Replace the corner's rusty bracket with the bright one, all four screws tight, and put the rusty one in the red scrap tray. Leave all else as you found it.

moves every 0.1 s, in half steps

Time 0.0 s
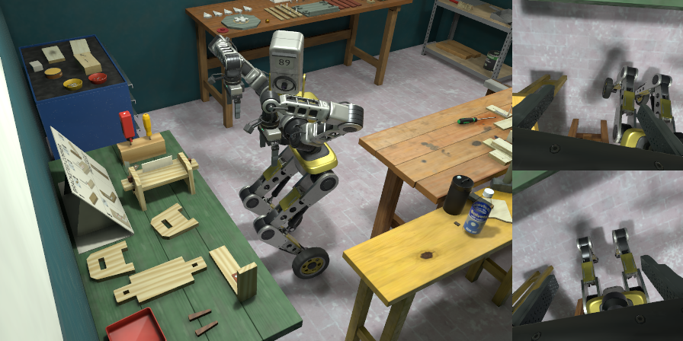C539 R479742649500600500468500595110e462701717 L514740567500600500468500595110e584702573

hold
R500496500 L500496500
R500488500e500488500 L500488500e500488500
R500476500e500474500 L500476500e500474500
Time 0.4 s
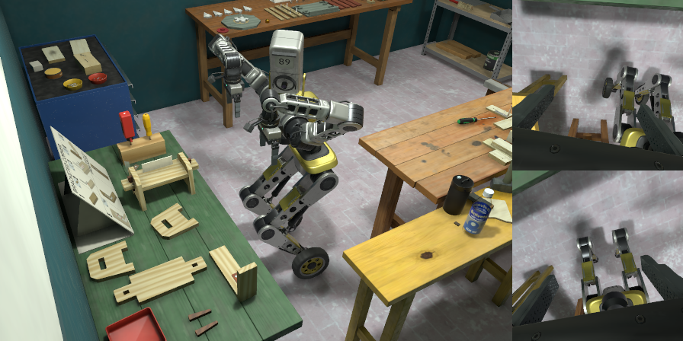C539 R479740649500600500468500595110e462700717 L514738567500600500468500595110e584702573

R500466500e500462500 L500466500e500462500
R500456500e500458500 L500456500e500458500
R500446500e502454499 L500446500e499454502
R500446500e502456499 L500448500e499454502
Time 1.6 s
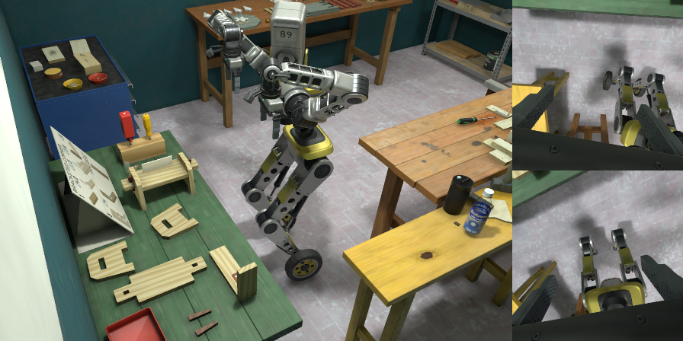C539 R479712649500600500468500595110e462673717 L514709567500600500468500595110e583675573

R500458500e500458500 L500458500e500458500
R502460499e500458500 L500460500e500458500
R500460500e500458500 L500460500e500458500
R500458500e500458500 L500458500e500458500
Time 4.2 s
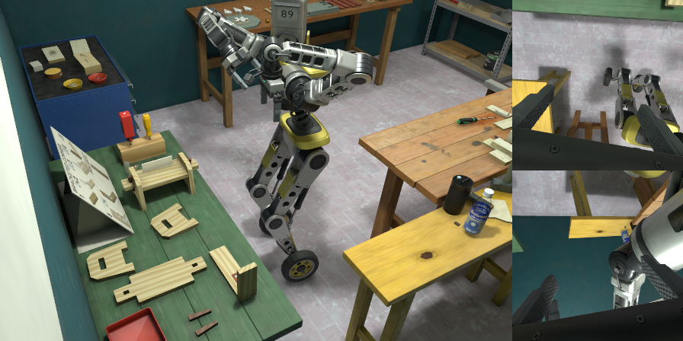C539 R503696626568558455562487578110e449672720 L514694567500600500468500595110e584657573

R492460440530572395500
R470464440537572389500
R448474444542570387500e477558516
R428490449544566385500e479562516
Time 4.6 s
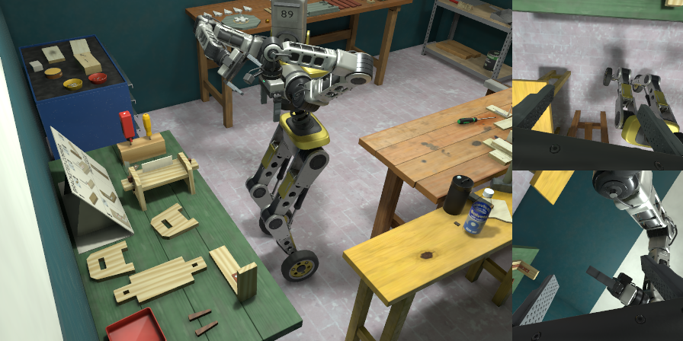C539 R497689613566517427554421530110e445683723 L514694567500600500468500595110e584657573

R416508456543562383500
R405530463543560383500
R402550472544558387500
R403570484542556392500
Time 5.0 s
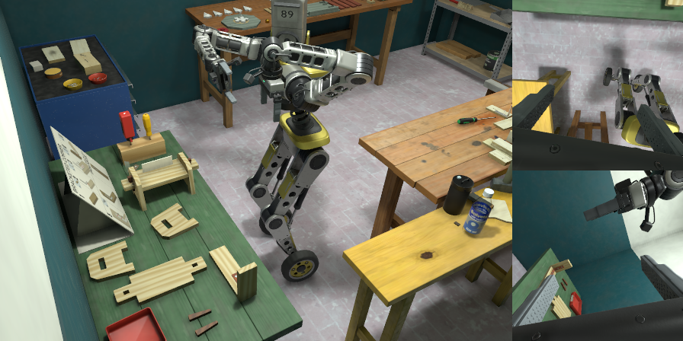C539 R481693606539500408487401494110e442694727 L514694567500600500468500595110e584657573

R410584497539554397500e494548518
R422596508536550403500e498540515
R434598517533548413500e498536517
R447598525531546423500e500534515
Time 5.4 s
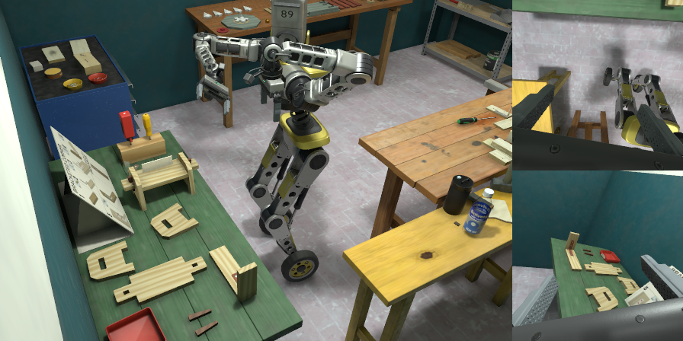C539 R463711606505512401420441489110e441704730 L514694567500600500468500595110e584656573

R458592530528542433500e501530510
R471584531524536442500e501528512
R479572528519530454500e502520508
R486558524515524465500
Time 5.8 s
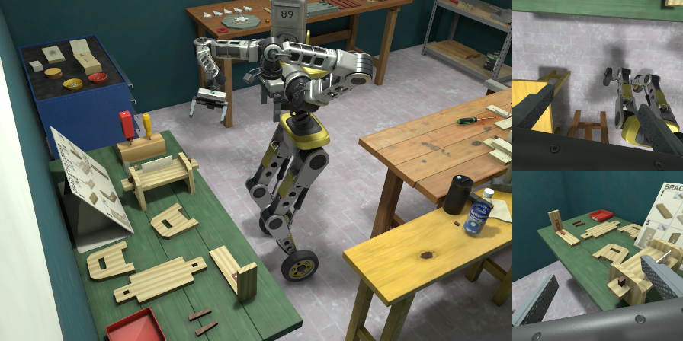C539 R454732613486534407401488511110e441710733 L514694567500600500468500595110e584657573

R491542519512518476500
R495526514509512485500
hold
hold
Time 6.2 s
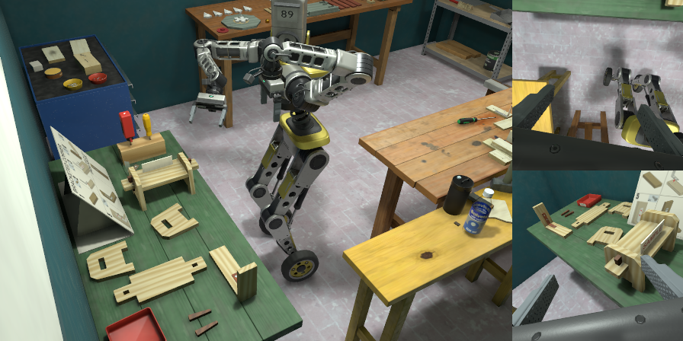C539 R453738616482542411402500520110e441712734 L514694567500600500468500595110e584657573

hold
hold
L501502498500498500500
L504504493502496501500
L507508488503490503500
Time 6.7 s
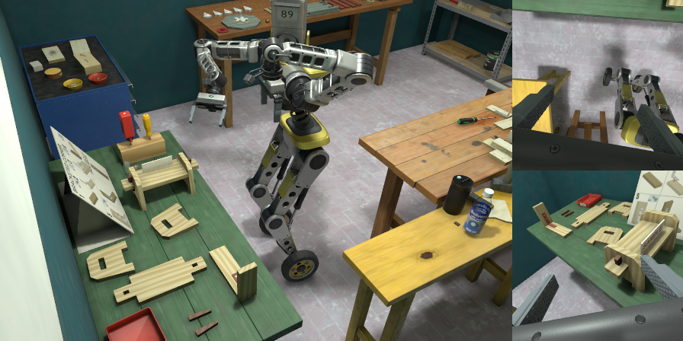C539 R453738616482542411402500520110e441712733 L514694567500600500467500594110e584657572

L509514481505486505500e517524485
L512518476508482506500e519536478
L513524472510480508500e522542475
L513532470512476507500e522548473
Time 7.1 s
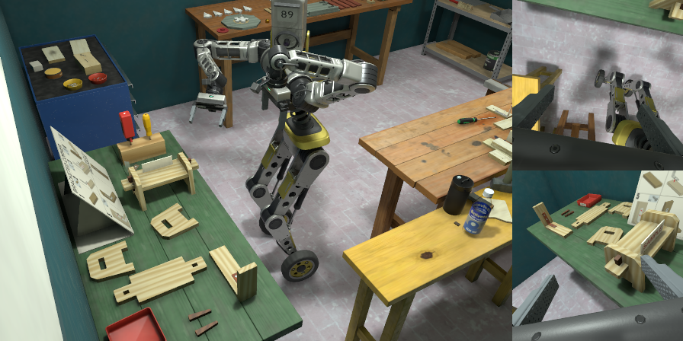C539 R453738616482542411402500520110e441712733 L517698561495600506455493589110e588664569

L511540470514474507500e521556470
R500502500 L506548469516474506500e516562467
L499554473516474506500e511570462
L492560479518476504500e502576460
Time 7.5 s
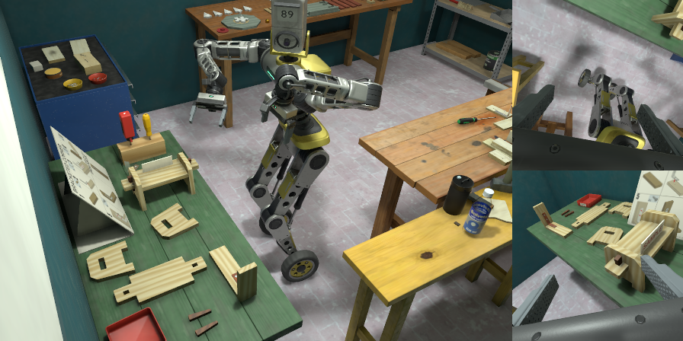C539 R453738616482542411402500519110e441712733 L518708555488598516440480577110e592677561

L482564486519478501500e491578459
L471566493520478499500e481576460
L461564502518482499500e471574460
L451560511516486498500e456570460
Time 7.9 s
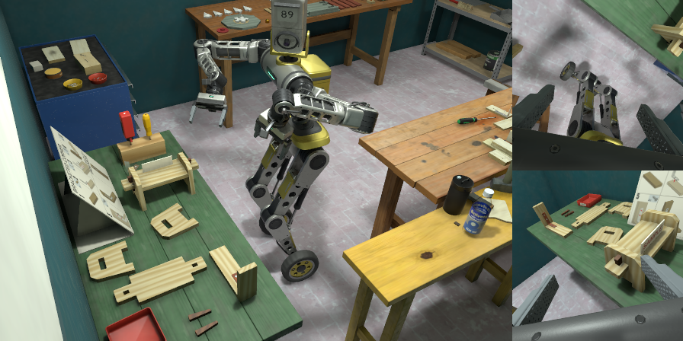C539 R453738616482542411402500520110e441712733 L513722554484595527429470563110e588693553

L442554522513490494500e446562461
L435548530511492493500e436550463
L433540534509494494500e432538469
L432530539504496493500e425530474
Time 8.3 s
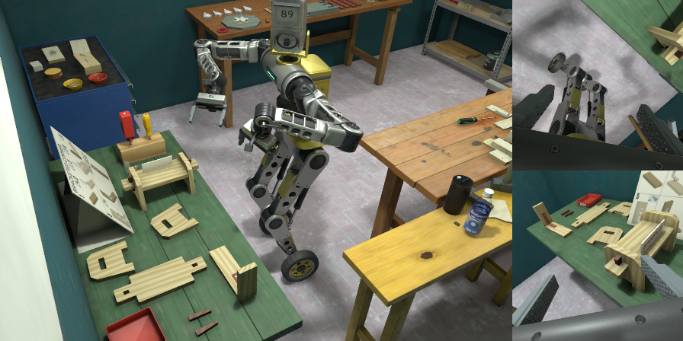C539 R453738616482542411402500520110e441712733 L499732559486593534424468556110e575705545

L432522541500498492500
L435516542494498491500
Re498500501 L439510541489498490500e423480490
L442502538485498491500e433456497
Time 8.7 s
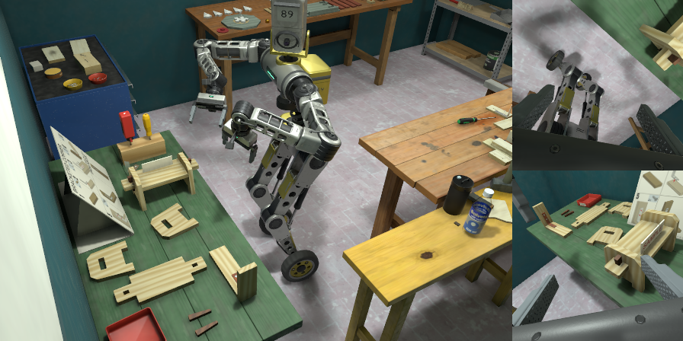C539 R453738616482542411402500520110e441712733 L486736568492595532421475556110e558708542

L443496536481496493500e430446500
L446492531480494493500e429448504
L456486522480494495500e444446509
L469486515482492496500e457450511
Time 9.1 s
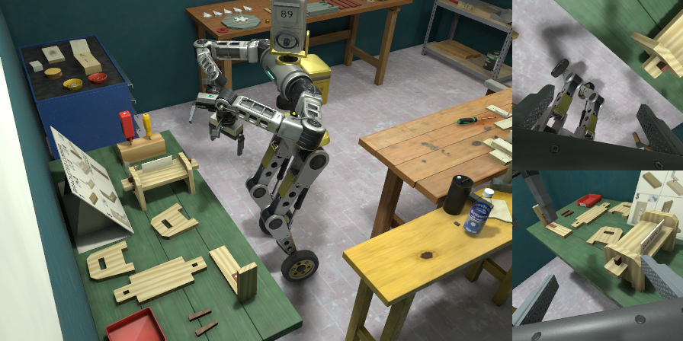C539 R453738616482542411402500520110e441712733 L476734574496598520418485556110e544697542

L471482508481492499500e466450513
L476482502481490499500e473452515
L479482499483490498500e479452516
L485482498484490500500e484456517
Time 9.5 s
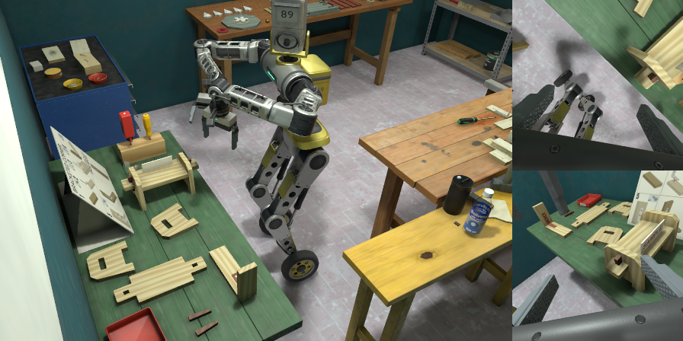C539 R453738616482542411402500520110e441712733 L470730575497600505414495551110e538687545

L486482495486492502500e490462515
L490484494488492501500e491470513
L492486494490492501500e495472512
L494490493492494500500e496478509
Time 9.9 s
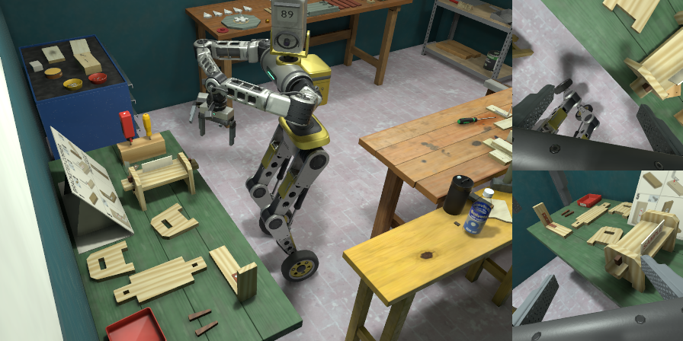C539 R453738616482542411402500520110e441712733 L468727574496600495411499546110e536680548

L497492497494496502500e498486507
L499496498496498501500e501492504
hold
hold
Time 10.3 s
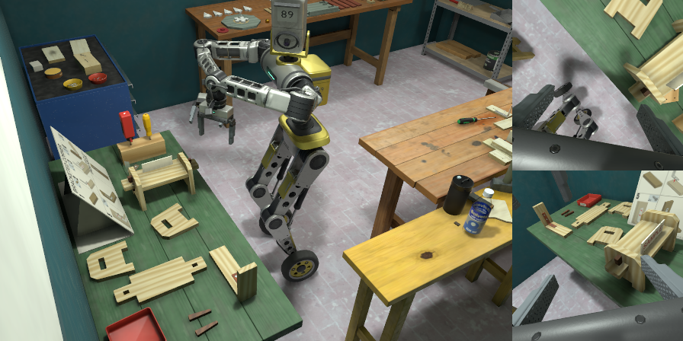C539 R453738616482542411402500520110e441712733 L467726573496600492410500544110e536678549

hold
B503500496
B509500485
B517500471
R496502501 L494502502 B526499458
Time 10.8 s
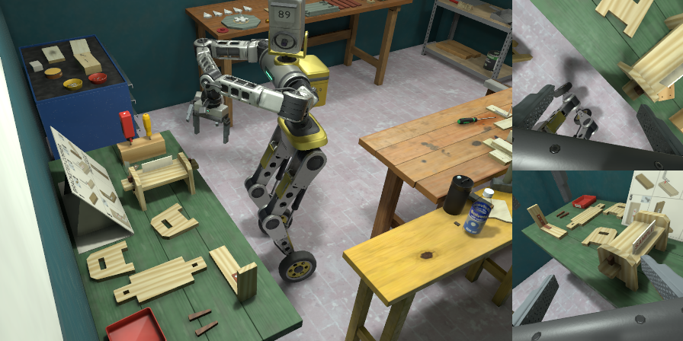C539 R448738618478542412403499524110e441712737 L460726576495600492412500548110e527678549

B533498447
L496500501 B538498437
R499500502 B542497430
B545497425
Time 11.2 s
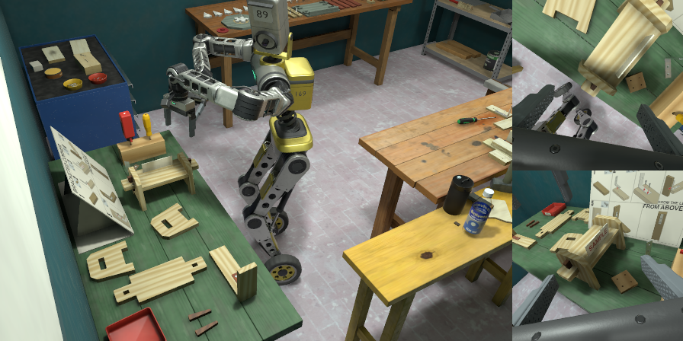C539 R424738633463542417409500541110e439712751 L429726589494600493422500563110e490678550

L499500502 B547497424
L499500502500502500500 B546497424
R500500500500502500500 B544497427
B540497433
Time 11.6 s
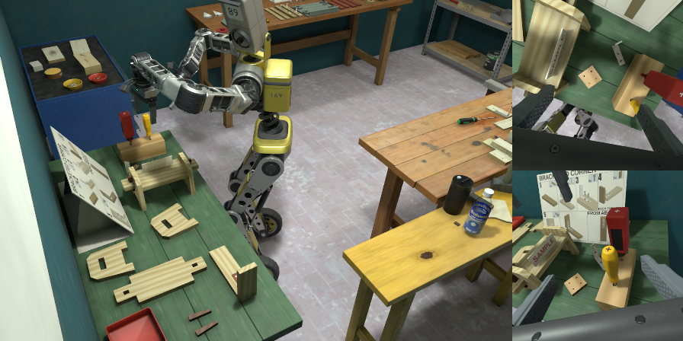C539 R399738657445542428420500560110e440712768 L394726612493600495439500579110e445678561

B535498442
B529498452
L501500498 B522499463
R501500498 B514500477
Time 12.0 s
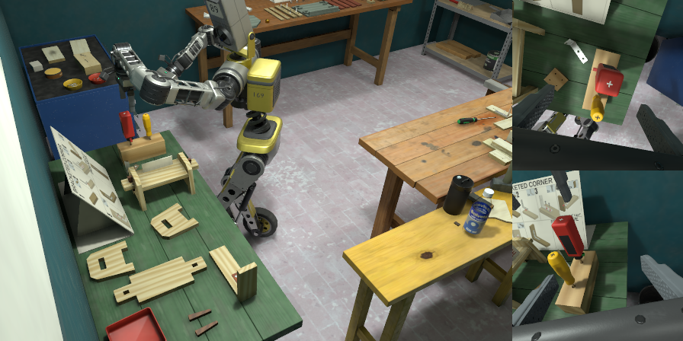C539 R386738676435542437430500572110e442712779 L374726633493600496451500587110e417678574

R501500498500498500500 L503498497 B505500490
R501498496 L503498495500498500500
L503498497
R500500500
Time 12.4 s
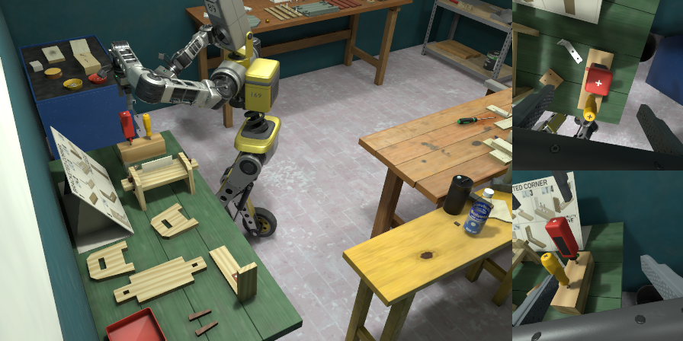C539 R385738677434542437431500572110e443712780 L373726634492600496452500588110e414678576

hold
hold
hold
R503502497506486498468
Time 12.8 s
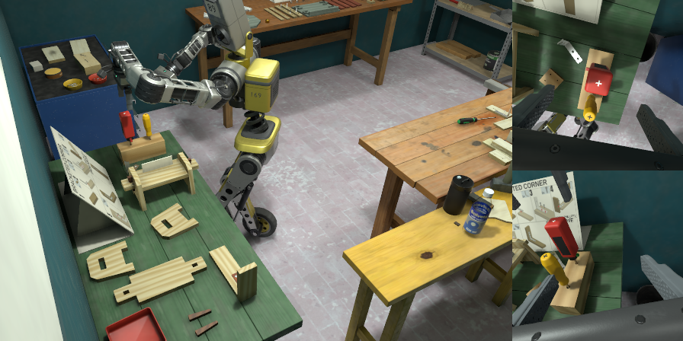C539 R385738677434542437431500572110e443712780 L372726634493600496452500588110e414678576

R505504497510472497500
R505502497512468497500
R508502498511468495500
R507502496511472495500
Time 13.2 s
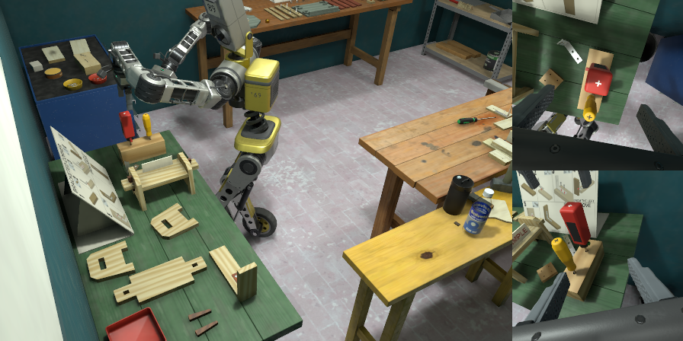C539 R386739676450549428417497555078e443697780 L372726634493600495452500588110e414678576

R498498501510480497500e500422475
R499500502508482498500e499494496
R504502501510476497500
R510504499511470495500
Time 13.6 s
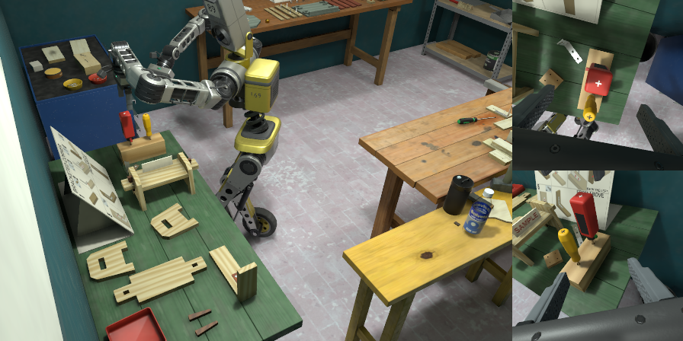C539 R387739677465556425408495539078e443692778 L372726634493600495452500588110e414678576

R510502497511466495500
R510504497511466495500
R510504497512466497500
R508502500512466497500
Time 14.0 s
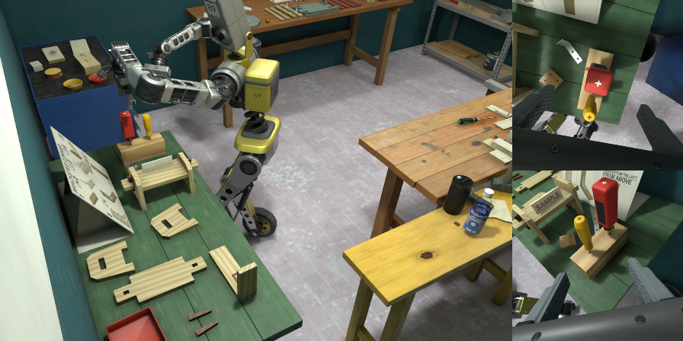C539 R389740676486563423401496515078e440702777 L372726634493600496452500588110e414678576

R506502500512466497500
R507502502511468495500
R509504502511468495500
R507502502512468497500e477496467
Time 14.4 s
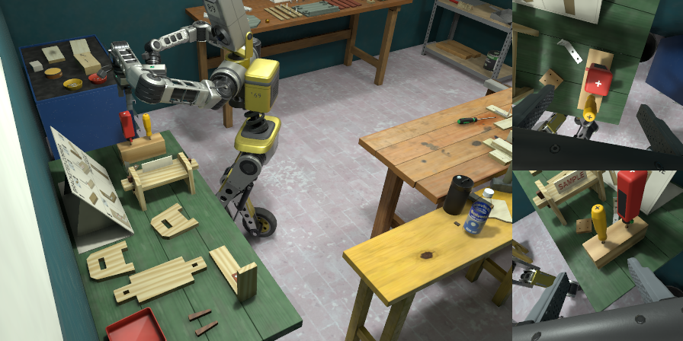C539 R390740677507569428400499490078e435705771 L372726634493600495452500588110e414678576

R504502501508478498500
R502500499504492499500
hold
hold
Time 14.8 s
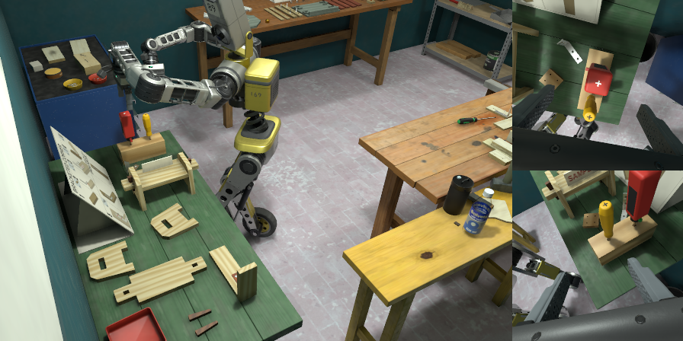C539 R391740677512571430401500483078e433704768 L372726634493600496452500588110e414677576

L497538497500502500470
L495576495
L493588496
L493576498
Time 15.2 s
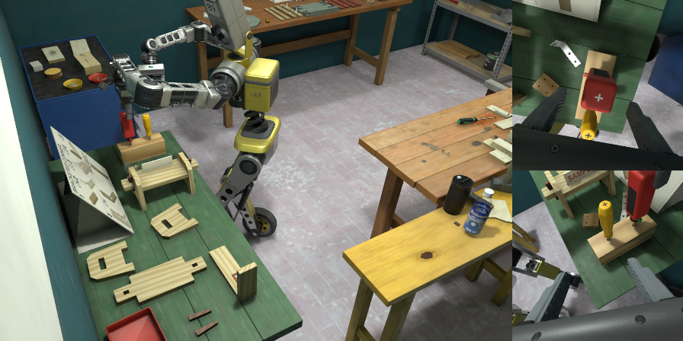C539 R391740677512571430401500484078e433704768 L371740634493600496453500588080e413682575

L495570497
L495570495e495520497
L495570495e494518500
L495562497e492516502
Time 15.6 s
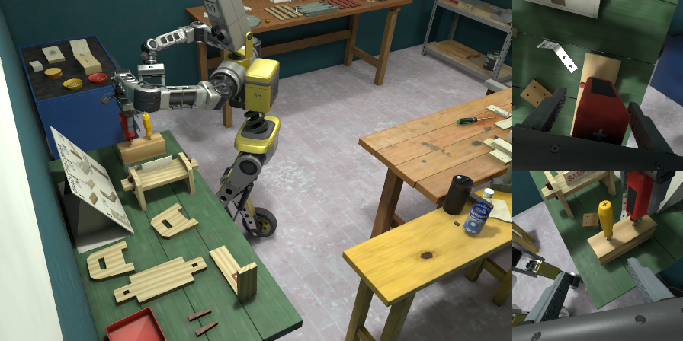C539 R391740677512571430401500484078e433704768 L370755633493600496453500588080e411687574

L498540499
hold
hold
L500500500500500500460
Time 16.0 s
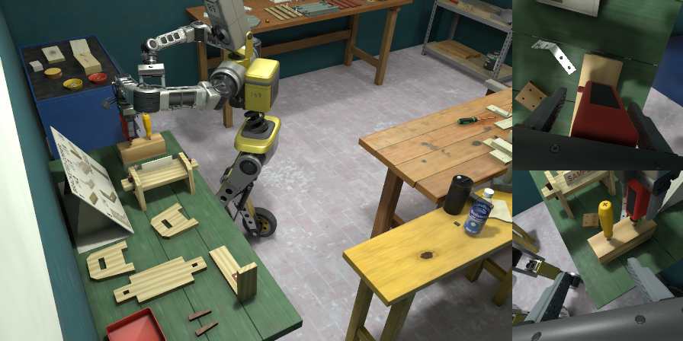C539 R391740677511571430401500484078e433704768 L370758633492600496453500588080e410688575

L500500500500500500460
L500500500500500500460
L500502500500500500460
L499502498500500500490
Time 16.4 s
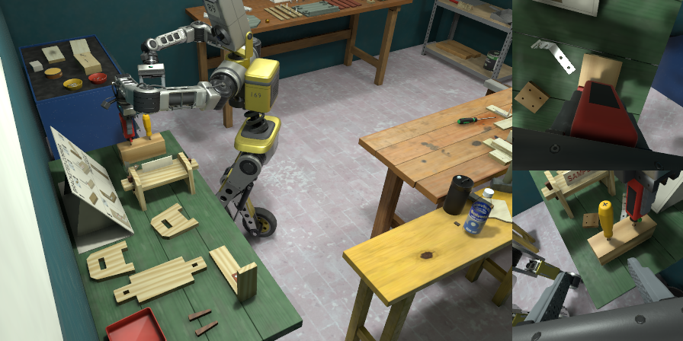C539 R391740677512571430401500484078e433704768 L370758633492600496453500588042e410688575

L500502500500500500490
L500502500500500500490
hold
hold
hold
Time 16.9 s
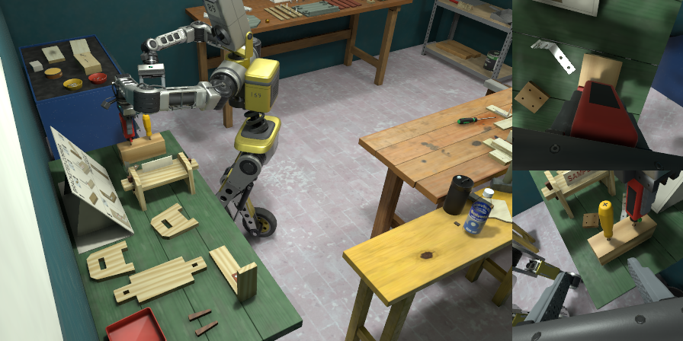C539 R391740677512571430401500484078e433704768 L370758633492600496453500588042e410688575

hold
hold
hold
hold
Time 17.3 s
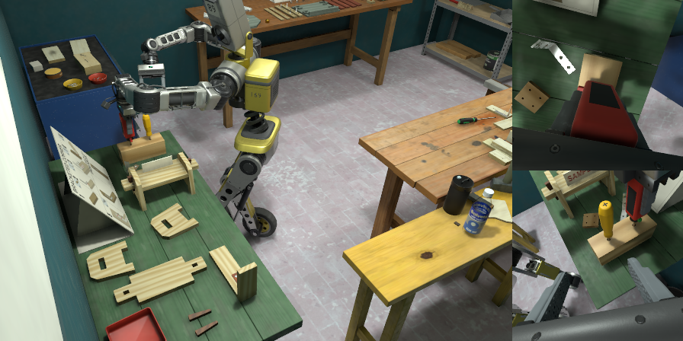C539 R391740677512571430401500484078e433704768 L370758633492600496453500588042e410688575

hold
hold
hold
hold
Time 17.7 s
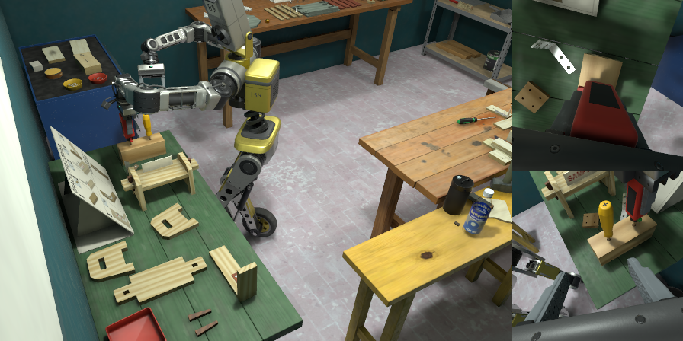C539 R391740677512571430401500484078e433704768 L370758633492600496453500588042e410688575

hold
hold
hold
hold
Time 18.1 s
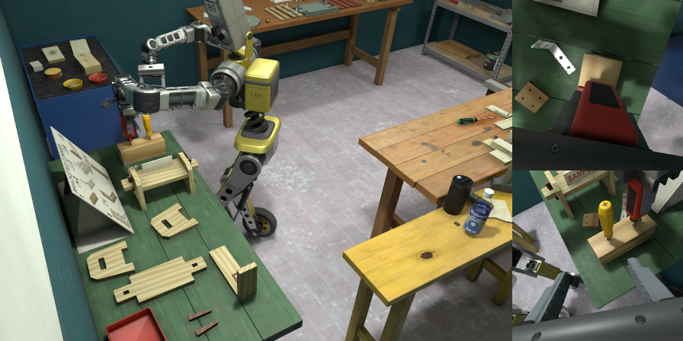C539 R391740677512571430401500484078e433704768 L370758633492600496453500588042e410688575

hold
hold
R499488511494512502500 L499472498
R497476521486526504500 L500444500
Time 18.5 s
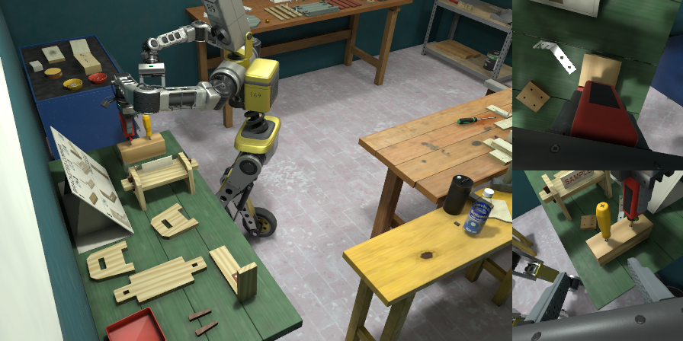C539 R390739678507569428401499490078e434704770 L370755633493600496453500588042e411688574

R499468529485532504500e541490553 L501426502
R499470527484532502500e542488549 L501424502500502500500
R497470526484530502500 L501420504500506500500
R499470527482530503500 L503420510500514500500
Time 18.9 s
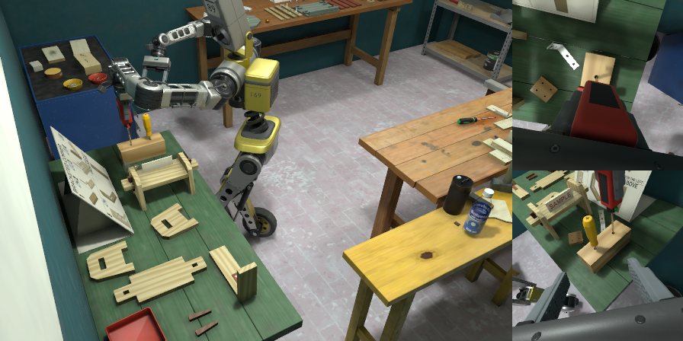C539 R390732684488560421401497513078e443702780 L370739633492600497456500590042e413684574

R498470530485532504500 L506432530500542500500
R498470530484532502500 L511452551500570500500e490476525
R498470530484532502500 L514470560499584502500e485480531
R498472532484530502500 L514476560501586502500e483486531
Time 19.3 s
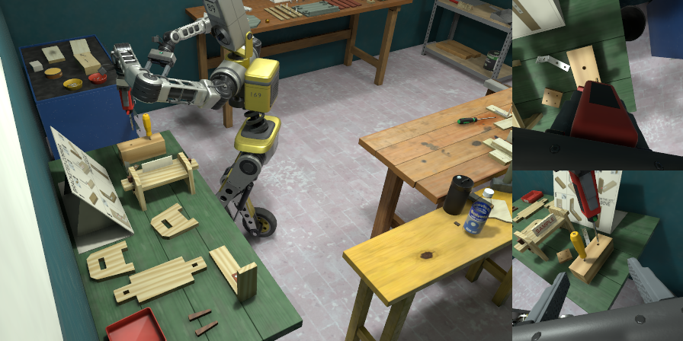C539 R389726690467550420407498537078e453700788 L372730644491600500505500600042e411679579

R498470530485530504500 L514480560500588500500e482492532
R497472528485530504500 L514480560500588500500e480492534
R501482518490518503500 L514480560500586500500e480494534
L516480560500586500500e481494536
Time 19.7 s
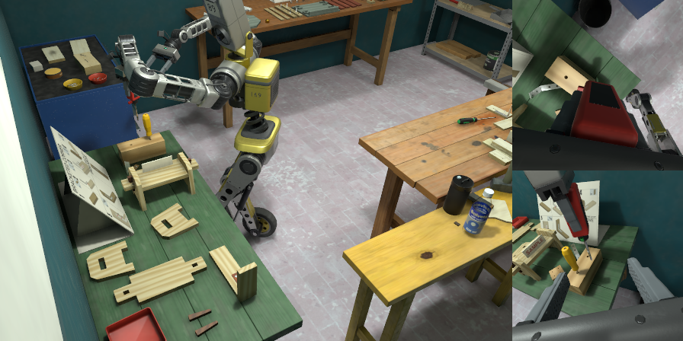C539 R389721695453542422414500552078e461696793 L375725657493600505563500578042e407677586

L515482558500586500500e481496538
L515484558500586500500e482498540
L516482560502586499500e481498544
L516482560502586501500e480500549
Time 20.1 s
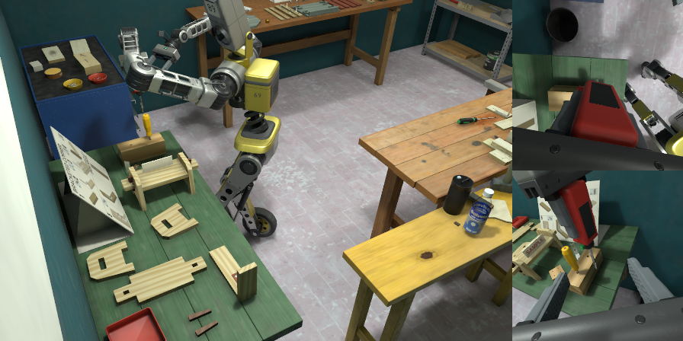C539 R389721695453542422414500551078e461696793 L379722669498600509597499525042e403677595

L516480560501588502500e482500550
R500500500 L517482557501588502500e483500554
L517480557500586500500e484500558
L516482552500580500500e486502556
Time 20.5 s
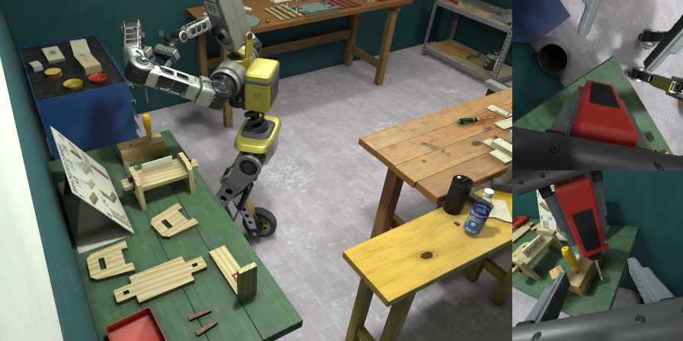C539 R389721695453542422414500551078e461696793 L382718681503600508593500462042e399677607

L509488535500552500500e493502535
Le499500513
L500498500
hold
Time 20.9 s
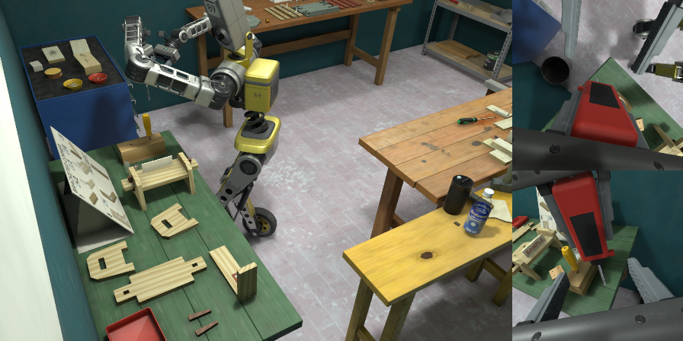C539 R389721695453542422414500551078e461696793 L383718684505600507586500448042e398677612

hold
hold
B497500498
B489500490
B477500478
